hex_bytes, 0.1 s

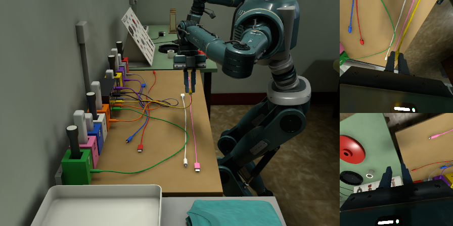R 106 458 1886, -21 98 3, -11 1 -99, 26. L 62 476 1179, 2 94 -34, 100 1 7, 10. Base. Camera 638, -1 43 90, 100 2 0

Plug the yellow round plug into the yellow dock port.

800800800800800800C488637D979F819800844FFF800800800
